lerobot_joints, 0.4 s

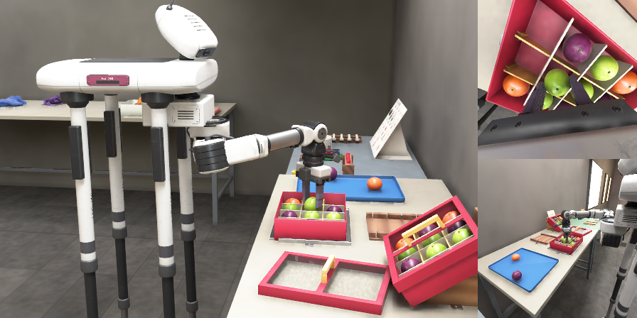R joints 84 99 -79 129 -76 93 2, 586 -116 919, 0 0 -100, 68 -73 0, 47. Torso joints 572. Base. Camera 595 -1858 1481, -13 96 -24, 99 14 -1
{"j1.pos": 84.3, "j2.pos": 99.0, "j3.pos": -78.8, "j4.pos": 128.7, "j5.pos": -76.0, "j6.pos": 92.8, "j7.pos": 2.5, "grip.pos": 43, "t1.pos": 572.0, "forward.pos": 0.0, "left.pos": 0.0, "turn_left.pos": 0.0}

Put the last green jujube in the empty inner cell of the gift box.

{"j1.pos": 84.4, "j2.pos": 98.6, "j3.pos": -79.5, "j4.pos": 128.9, "j5.pos": -76.7, "j6.pos": 92.4, "j7.pos": 2.4, "grip.pos": 41, "t1.pos": 572.0, "forward.pos": 0.1, "left.pos": -0.2, "turn_left.pos": 0.0}
